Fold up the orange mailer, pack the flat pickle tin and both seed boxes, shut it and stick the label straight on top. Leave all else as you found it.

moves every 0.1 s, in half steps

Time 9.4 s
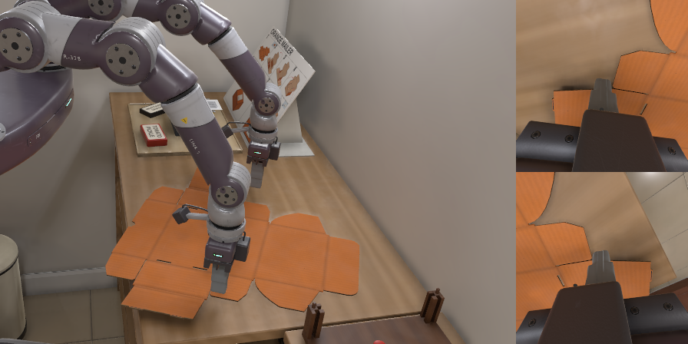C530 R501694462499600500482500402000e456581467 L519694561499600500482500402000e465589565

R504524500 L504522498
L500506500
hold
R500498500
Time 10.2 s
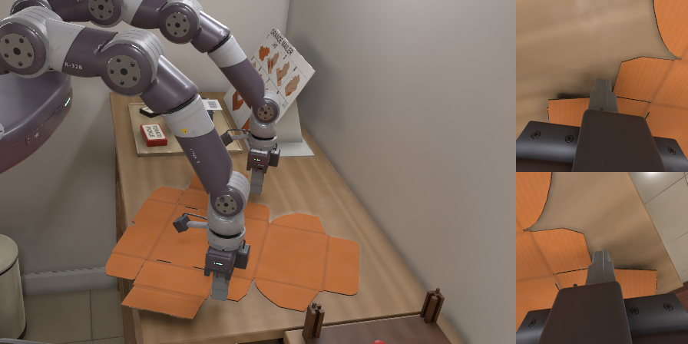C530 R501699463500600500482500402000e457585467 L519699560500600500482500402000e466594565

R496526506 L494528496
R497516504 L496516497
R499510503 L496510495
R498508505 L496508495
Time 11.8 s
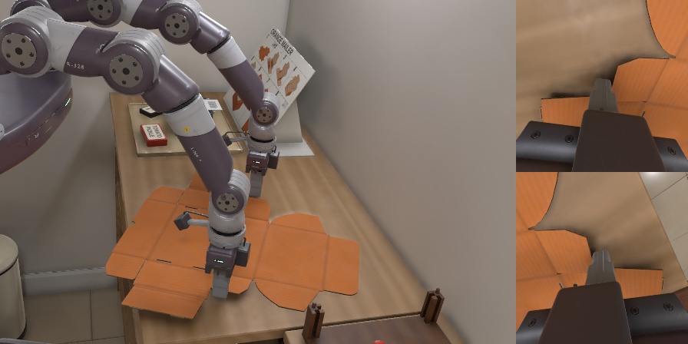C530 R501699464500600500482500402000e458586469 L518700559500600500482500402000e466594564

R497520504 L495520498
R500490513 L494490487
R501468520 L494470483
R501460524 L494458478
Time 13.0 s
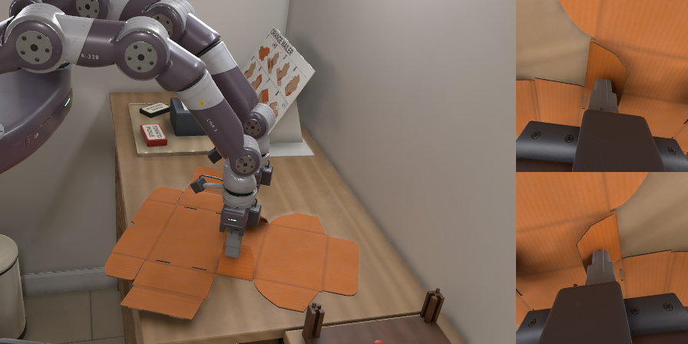C530 R506695492500600500482500402000e458586486 L513695530500600500482500402000e462591548

R503536525 L493536477
R501524511 L496526491
R499512503 L496512497
R498498501 L497498499
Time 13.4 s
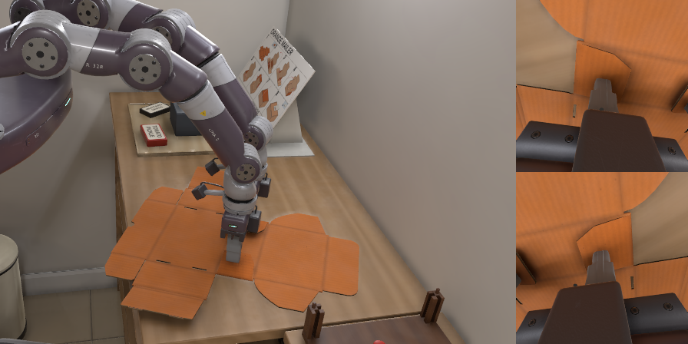C530 R507700495500600500482500402000e459591488 L512700528500600500482500402000e462597546

R497476499 L498474501
R496450495 L498450505
R486418480 L495420522
R470402466 L485402543
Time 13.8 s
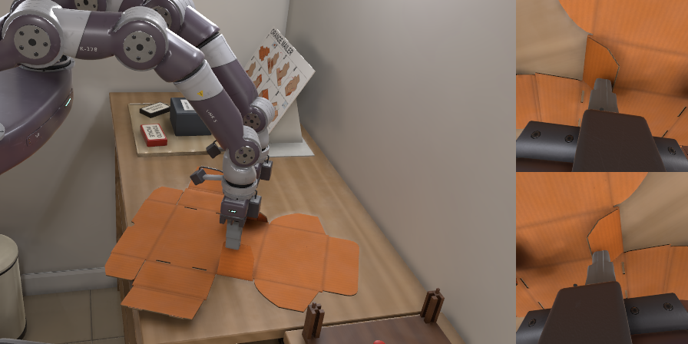C530 R505687492501600500482501402000e457582486 L512687531501600500482500402000e461587547

R432432455 L453430567
R391472450 L418472587
R374494450 L403494594
R372500451 L402498596
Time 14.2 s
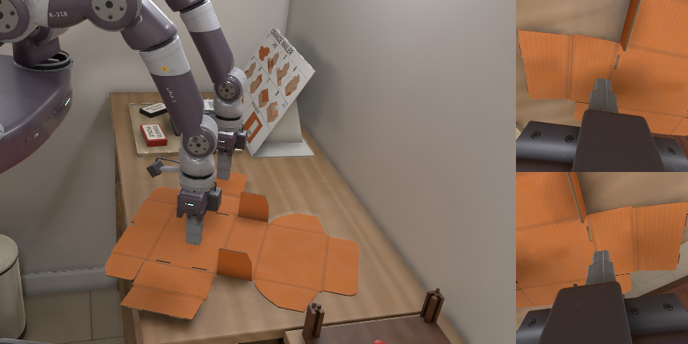C530 R483681481502600501482501402000e448564480 L495681549501600499482499402000e455568557

R374502450 L401500594
R374508452 L400508591
R386536466 L407538574
R405566482 L422566554
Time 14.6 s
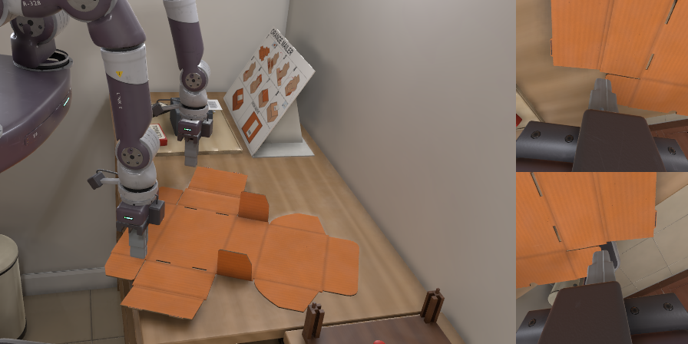C530 R458687472501600500481501402000e442560473 L475687566501600499482499402000e450563567

R434568492 L444568532
R462552499 L466552517
R482526500 L481526507
R491506500 L492506502
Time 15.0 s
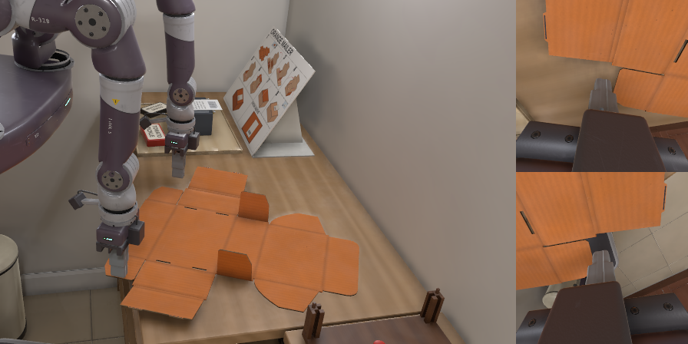C530 R451696471501600500482500402000e445569472 L469696570500600500482500402000e453571570

hold
hold
R500516500 L500516496
R502530499 L501530493
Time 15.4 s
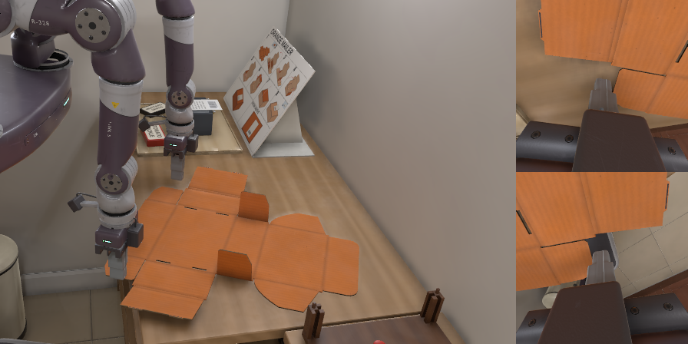C530 R451699471500600500482500402000e445571472 L469699569500600500482500402000e454572570

R503526501 L501526493
R499516503 L497516495
R497512504 L496510495
R498508505 L496508495
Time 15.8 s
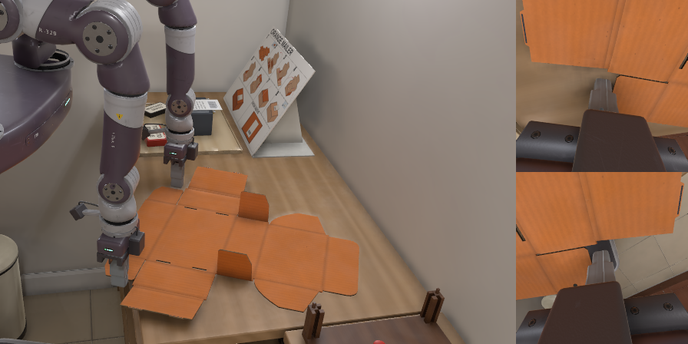C530 R451703472500600500482500402000e447575472 L469703568500600500482500402000e455576569

R501504511 L496504491
R501498515 L496498487
R502486513 L497488486
R501472506 L497474490
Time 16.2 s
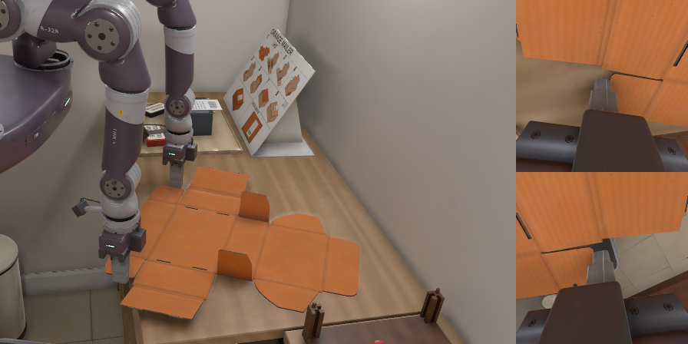C530 R452701474500600500482500402000e447575474 L468702566500600500482500402000e455576567

R502460513 L496462487
R500456518 L493456481
R501462520 L494460478
R501474515 L495472480
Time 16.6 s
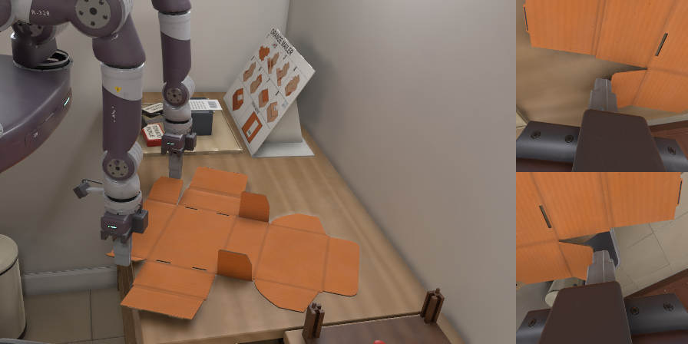C530 R452693477500600500482500402000e444567477 L468693563501600500482501402000e452568565

R498502492 L500500504
R493528468 L505528529
R492544470 L505542529e527540523
R495544489 L502542513
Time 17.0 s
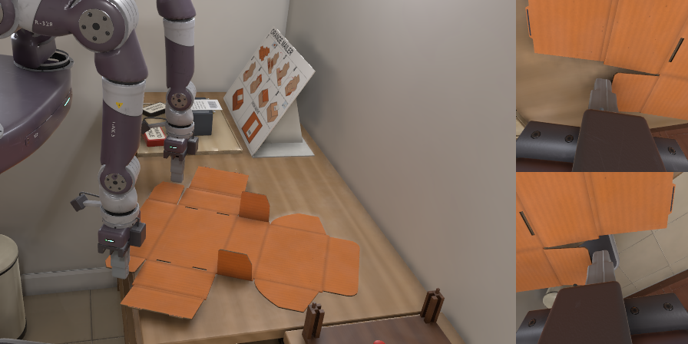C530 R452699473500600500482500402000e446571473 L469700567500600500482500402000e454572568

R497520504 L496520497
R498490514 L494490487
R500470518 L493470481
R502460523 L493460477
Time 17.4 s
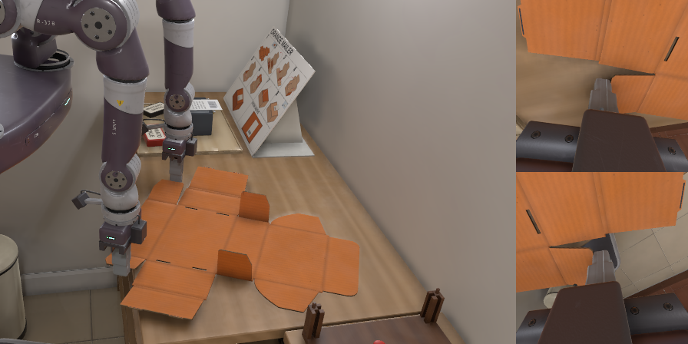C530 R452697475500600500482500402000e446571475 L468697565500600500482500402000e455572566

R505458533 L492458466
R508460545 L489462454
R512472561 L486472438
R514490575 L483488424
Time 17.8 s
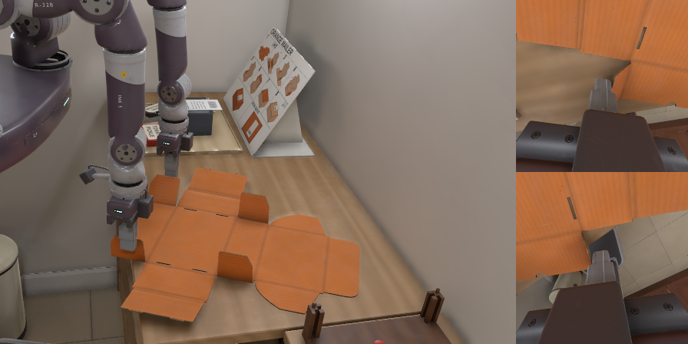C530 R454690486500600500481500402000e442564483 L466690554500600500482500402000e450565559

R516506579500500500500 L486504420
R515518577 L485520423
R510532562 L486534438
R507540541 L491540458
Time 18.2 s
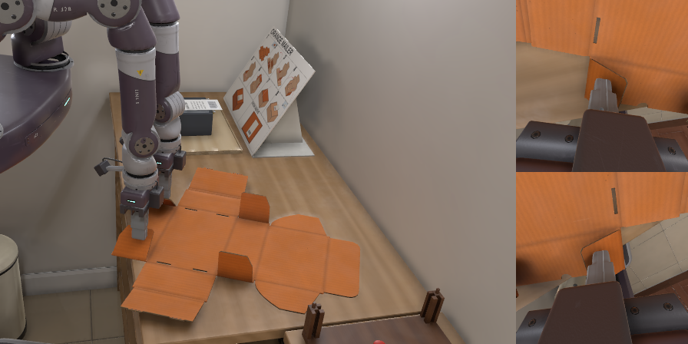C530 R457695501500600500481500402000e444568496 L463695539500600500482500402000e449569546

R502534523 L493536477
R502524513 L495526489
R500512504 L496512497
R499500503 L497500499
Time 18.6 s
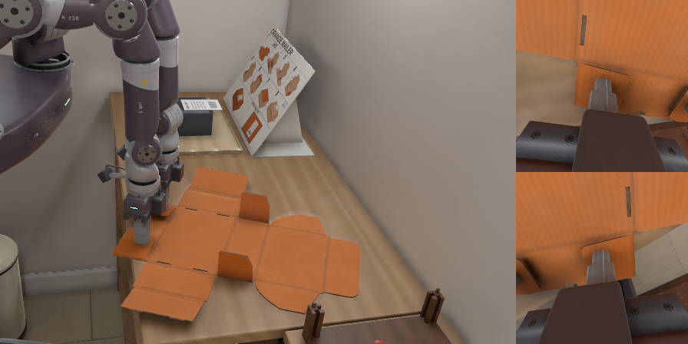C530 R457700503500600500481500402000e445574499 L463700536500600500482500402000e450574543

R497476499 L498478501
R496450495500498500500 L500452504500502500510
R492420484500492500500 L504422513499506498506
R487406473500480500500 L511406517500518500519
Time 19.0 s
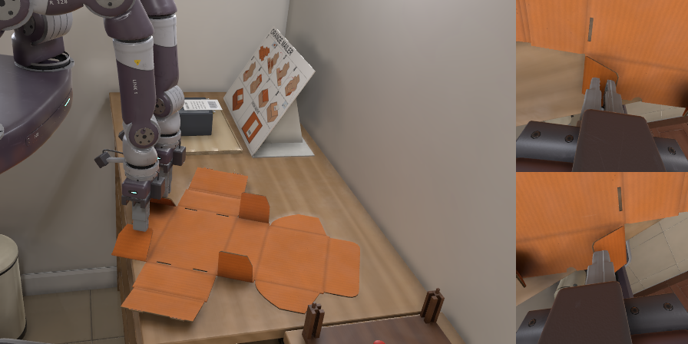C530 R456687501501600500486501401000e441564496 L464687538501600499478499402004e446565545

R477432476500448500500 L523436498500550500500
R471474485498416501500 L533480473502580499517
R472496489498402501500 L541504460503594501500
R471500490500400500500 L543508457501598502517
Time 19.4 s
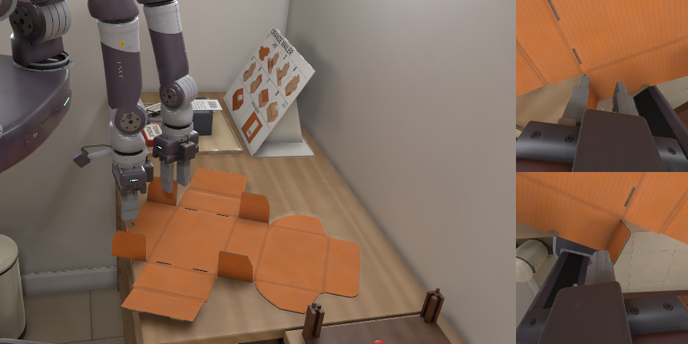C530 R451681497501600500546500411000e436556493 L472683533500600500427500431049e445561545

R469498491500400500500 L541508456500598500500
R466498494498400501500 L538508455499598498516
R460500495499406503500 L538514455499594498500
R455506495500414500500 L544526452499588498508
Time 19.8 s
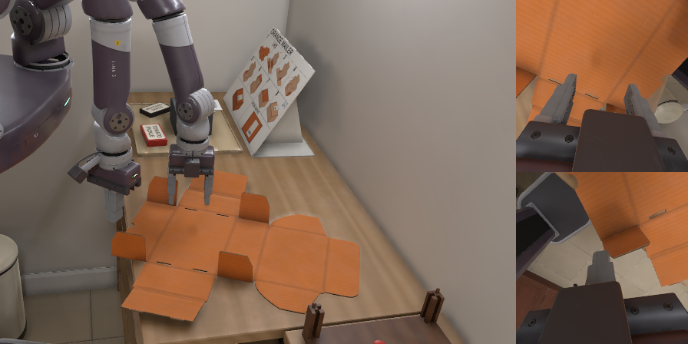C530 R443681496500600500594500465000e435555493 L481686523500600500400500497076e448568540

R454514498500446500500 L546552453499560498500
R456518501500480500500 L540572458499528498500
R471512501 L528564471499508498500
Re483506497 L516540483
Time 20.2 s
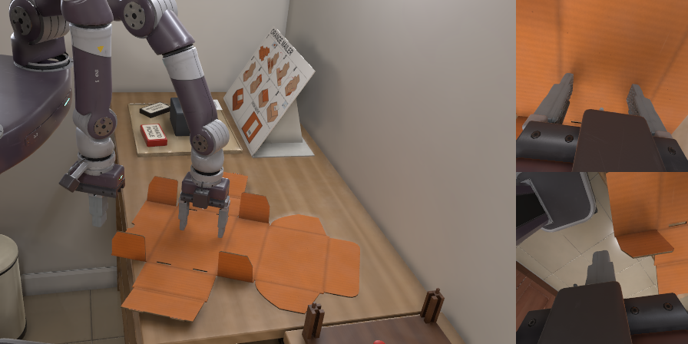C530 R436684495501600500598499482000e427558492 L489699515500600500402500518076e453584535

Re490502498 L505524493
R496498502e477504493 L500516500
Re476504492 L499512503
Re474504493 L498510501
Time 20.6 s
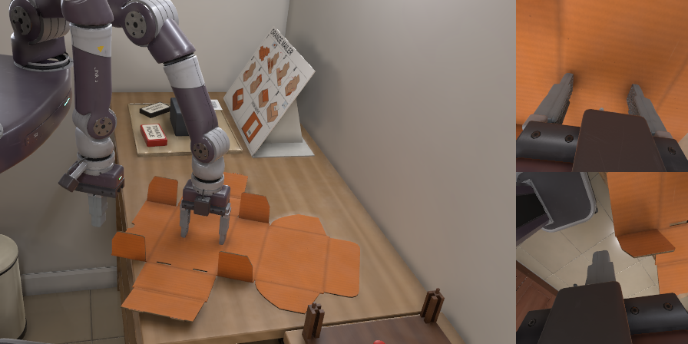C530 R436684496501600500598499481000e427558492 L490702514500600500402500518077e454588534

Re474504493 L498510501
Re474504493
Re474504493
Re471504492
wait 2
R502520499
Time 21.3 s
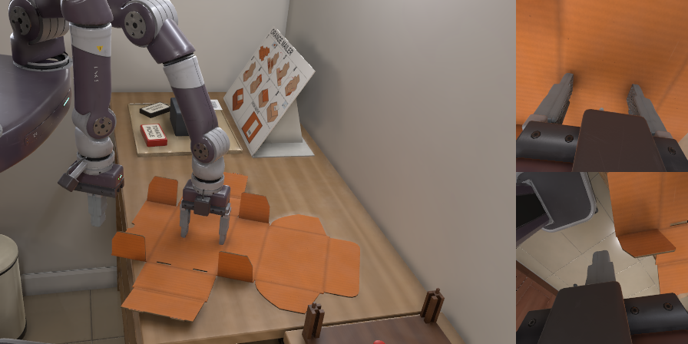C530 R436684496501600500598499481000e427558492 L490702514500600500402500518077e454588534

R506540495
R519542493
R533528491
R542490491
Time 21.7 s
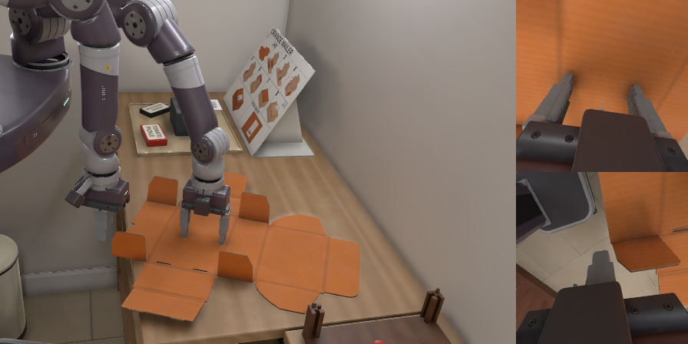C530 R440692494500600500598500481000e432566491 L490702514500600500402500518077e454588534

R547456491
R549452492
R552464493
R550472493
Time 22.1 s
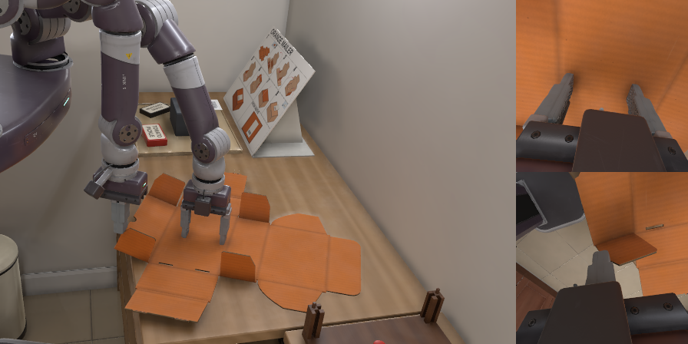C530 R449684492500600500598500481000e442558490 L490702514500600500402500518076e454588534

R547480495
R539492494
R537496493
R536498496
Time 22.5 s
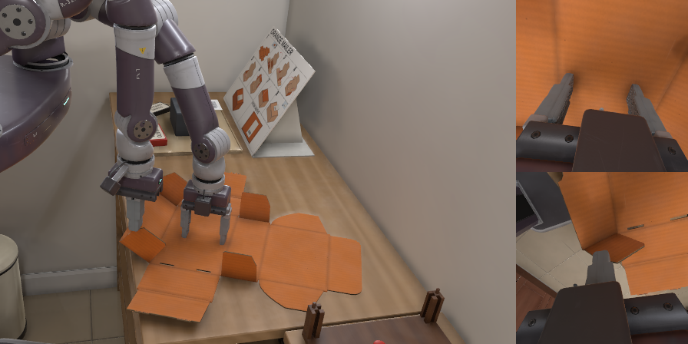C530 R457681491501600499598499481000e446555489 L490702514501600500402501518076e454588534

R539500497
R548508494
R554516492
R547522491
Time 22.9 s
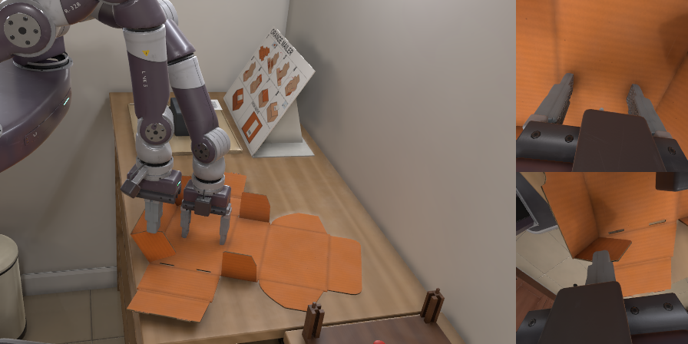C530 R467681489501600500598499481000e448557486 L490702514501600500402501518076e454588534

R532524493 L495508503
R516520497 L495492503
L495470503
L496430500
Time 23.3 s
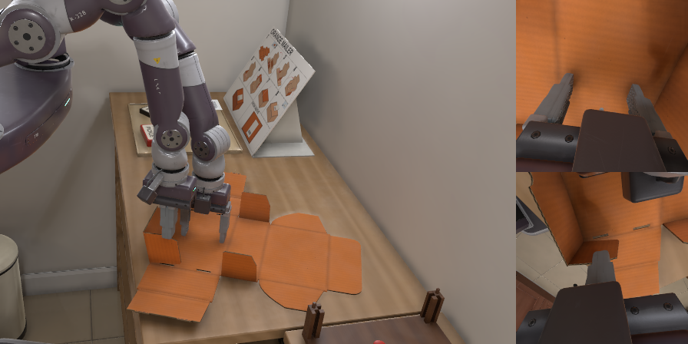C530 R473683488501600500598499481000e450559485 L490700514500600500402500518076e454585534

L491398500500500500493
L470394506
L443408514500500500485
L414442524
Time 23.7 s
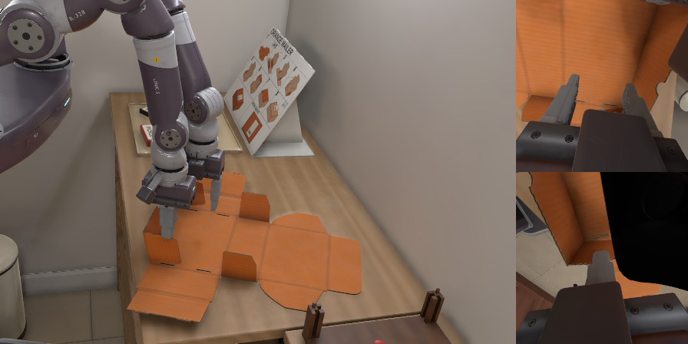C530 R473682488502600500598499481000e450559485 L483679515501600499402502518061e446566537

L399478529501500502493
L420524523
L455560513
L483564506
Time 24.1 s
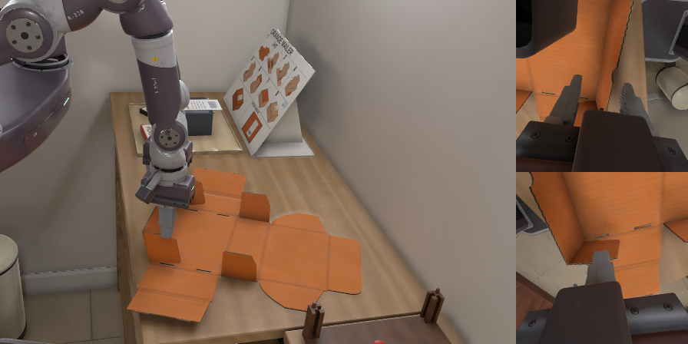C530 R472682488502600500598498481000e450559485 L467683520501600500402501518054e441562537

L496548502501500502460
L498526501500500500460
L498510501499500498475
hold
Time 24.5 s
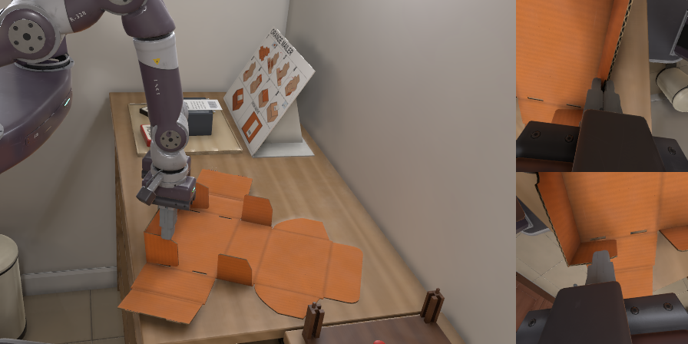C530 R472683488501600500598499481000e450560485 L467689520501600500402501518004e444568535

hold
hold
hold
hold
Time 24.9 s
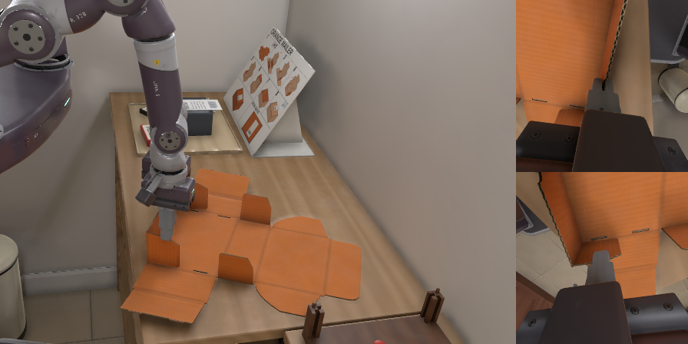C530 R472684488501600500598499481000e450560485 L467689520502600500402502518003e443568535

hold
L496506502
L496512502
hold
hold
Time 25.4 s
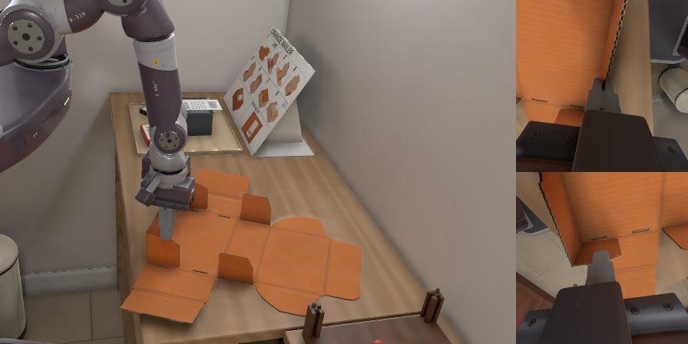C530 R472684488502600500598498481000e450560485 L467689520502600500402502518003e443568535

R508488498
R527474496
R568474489
R602486482499500498500 L494512501
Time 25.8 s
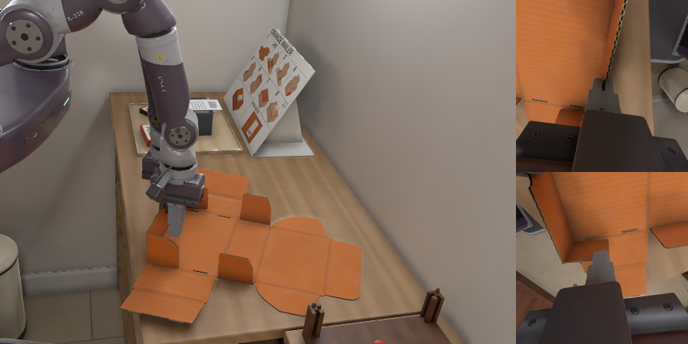C530 R479680487501600500598499481000e450559484 L468689520502600500402502518003e444568535

R622494476
R626496475500500496500
R624496476
R620504477497500495500
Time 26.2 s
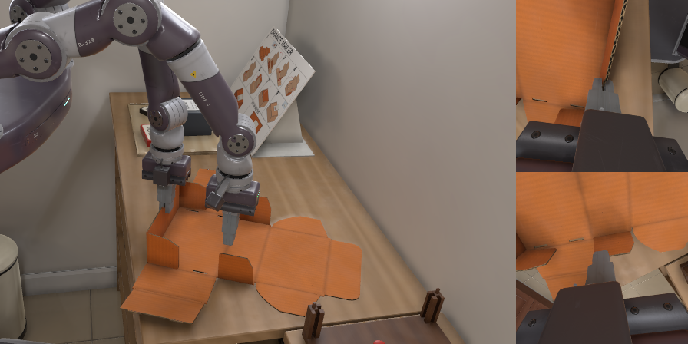C530 R507679482502600500598498481000e457572480 L468689520502600500402502518003e443568535

R600536481497500495500
R574568487499500494500
R524568495502500499500
R484548503502500504500
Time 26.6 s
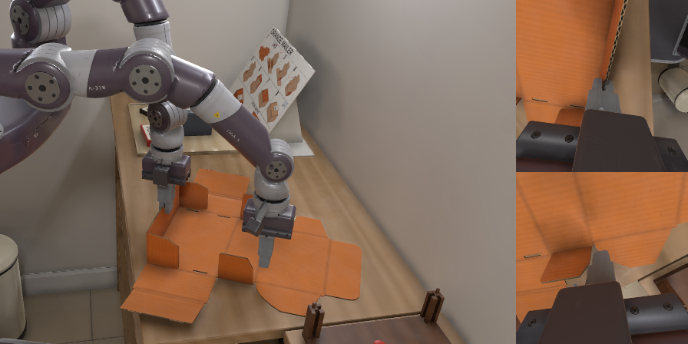C530 R522690479503600500598497481000e463594478 L468689520502600500402502518003e443568535

R462502509500500504500
R454462511
R443452512
R431456513
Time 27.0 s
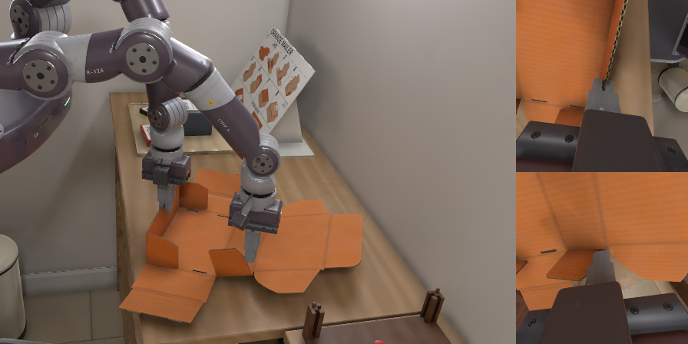C530 R513686481502600500598498482000e460582479 L467689520502600500402502519003e443568535

R423468515
R423482515
R426498513
R429508514501500502525
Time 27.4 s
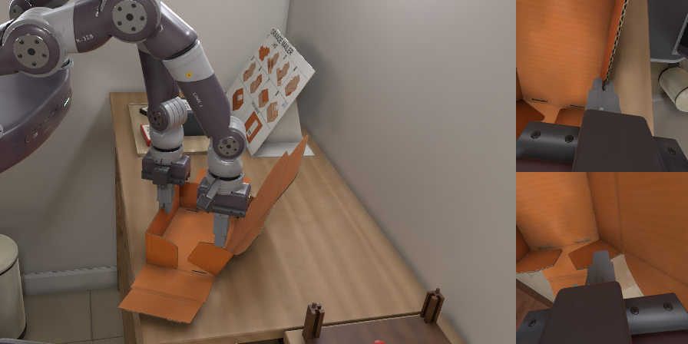C530 R497681484502600500598498482000e455568481 L467689520502600500402502519003e443568535

R435510514
R441508511501500502540
R444506509499500503530
R451506508
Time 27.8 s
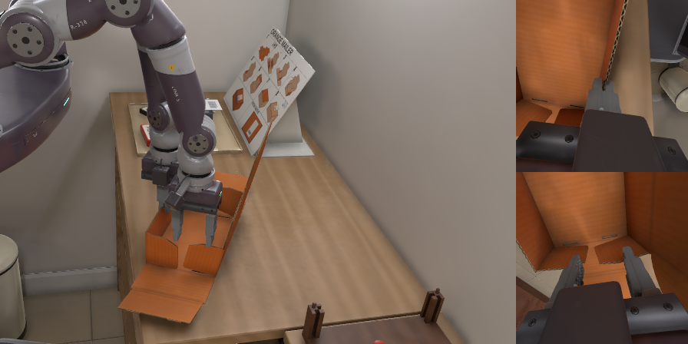C530 R484683486502600500598498482056e452563483 L467689520502600500402502519003e443568535

R468510507
R484514503
hold
R494510501
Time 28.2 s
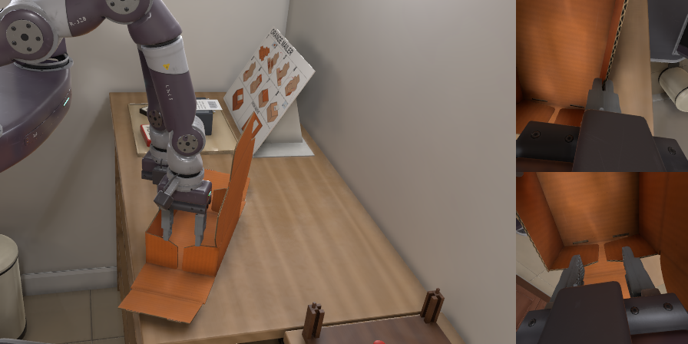C530 R481684487502600499598498482054e452563484 L467689520502600500402502519003e444568535

hold
hold
L496508502499498503521
L496500502
L499466498
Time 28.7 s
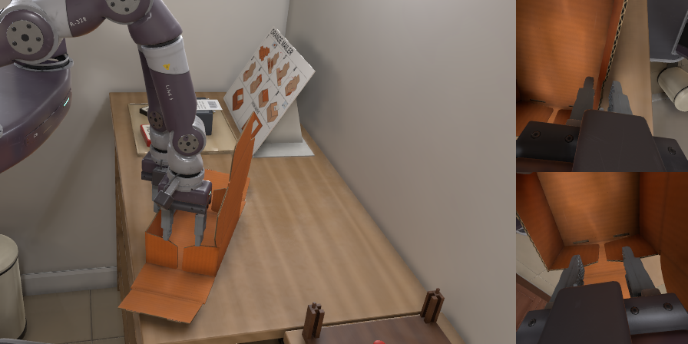C530 R480684487501600499598499482055e452563484 L467690520501600500402501519024e444568535

L504430505500496500500
L525438541500476500500
L551464582501450502495
L566482604501436502500
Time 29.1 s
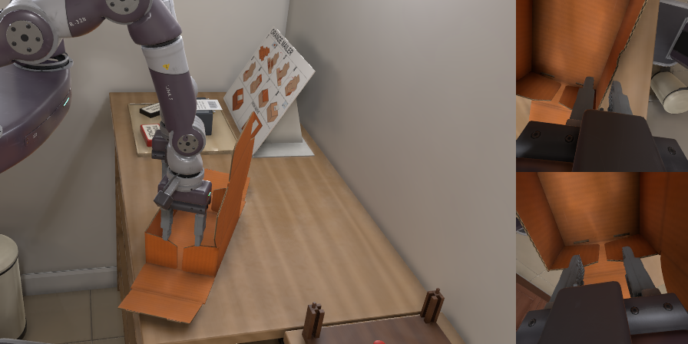C530 R480684487501600500598499482055e452563484 L473679528501600500400501500024e443560544

L567490610500434500486
L564494614500430500500
L561500613502428499500
L558510614502422499500
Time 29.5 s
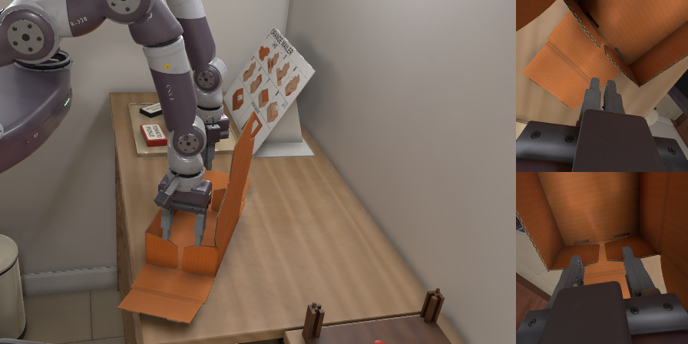C530 R480684487501600499598499482055e452562484 L487678553500600499413500450010e451561560

L550520618502416499491
L544530619502412499500
L540540614502412499500
L527564587500430500500
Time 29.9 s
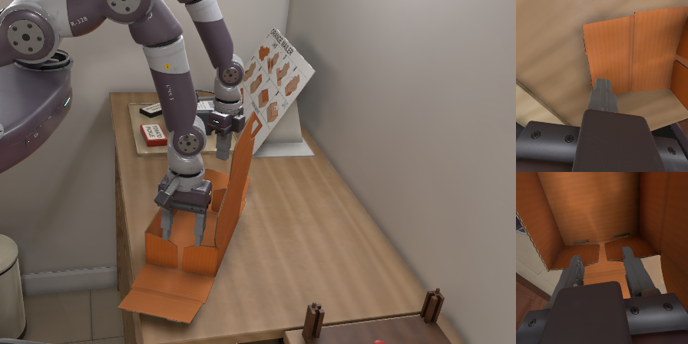C530 R480684487501600499598499482055e452562484 L497685578500600499460499408000e457570576

L515584550498456501500
L505570511492478502500
L496536478487492502500
L488492457481498502500
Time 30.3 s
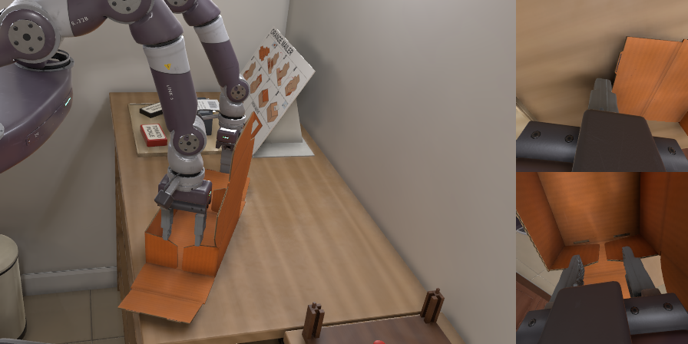C530 R480684487501600499598499482055e452562484 L499699582498600492481492402000e461583581

L486452449477500502500
L484432434471500505500
L484426426468500507528
L482430422470500508500
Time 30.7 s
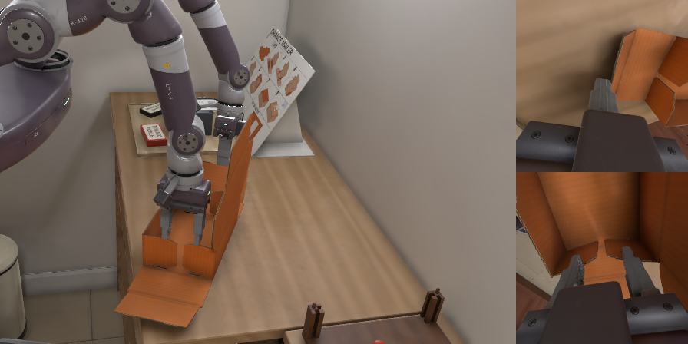C530 R480684488501600499598499482055e452562484 L496686569496596473481473406005e458574580

L483442424474500506540
L484462430487500504530
L485478436498500501534
L484494430504500498500
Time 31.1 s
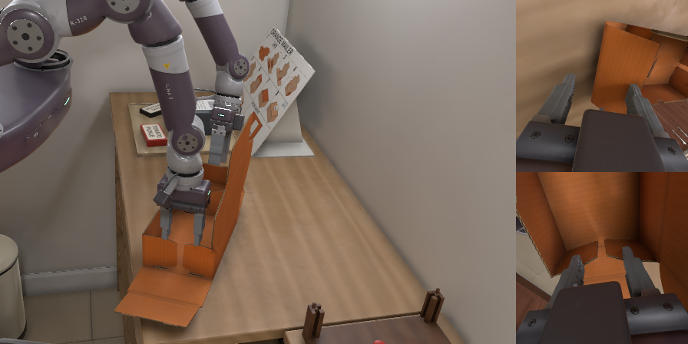C530 R480684488501600499598499482055e452562484 L493677555493593463482463409079e455567574

L483508419504500498500
L483524419501496488500
L486534429498492477490
L485528447494490470500
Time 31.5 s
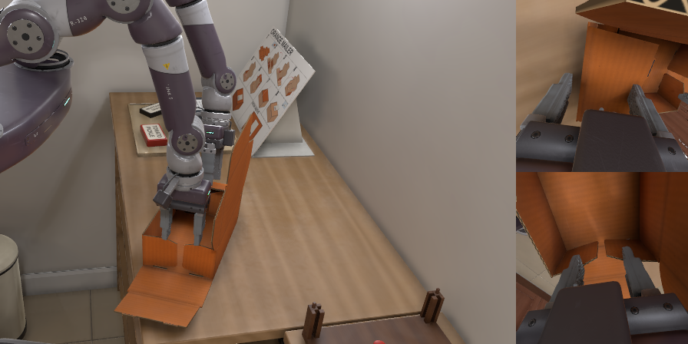C530 R480684487501600499598499482055e452562484 L490681538503593464482465408072e453568563

L488516466494488465483
L493510486497490475500
L496508497502496490500
L499510498514500491500
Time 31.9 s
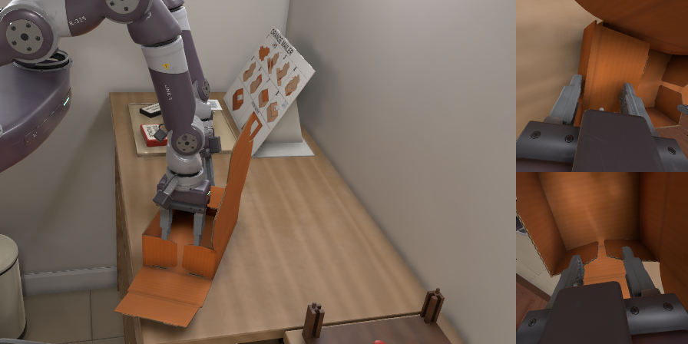C530 R480684487501600499598499482055e452563484 L489684533522590463482467407055e445570561

L499514498526498485500
L498516496533498482500
L496518497533498482500
L497524499527498482500
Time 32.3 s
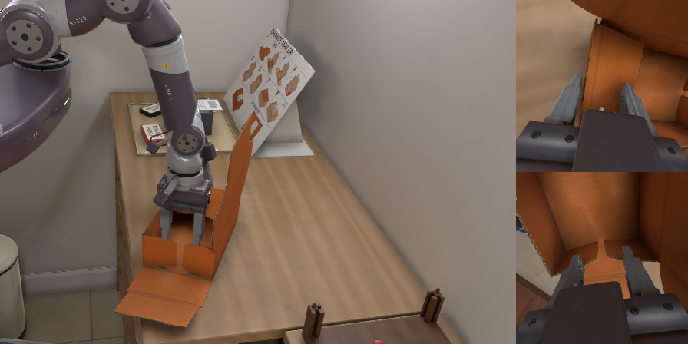C530 R480684487501600499598499482055e452562484 L489688533533593484480490402055e438573553

L501532502517500485496
L503536510509500491500
L502536519506500495476
L508522525507500497500
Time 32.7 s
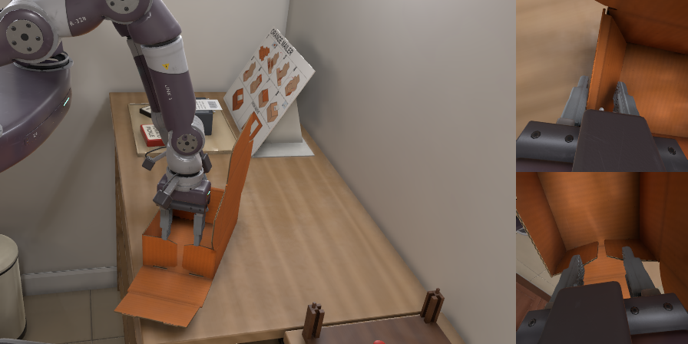C530 R480684487501600499598499482055e452562484 L489695535540591492480500402030e433583553

L510506526510500497490
L510514524511500499490
R500514500501500502500 L506526517508498498490
L504532513506498499490
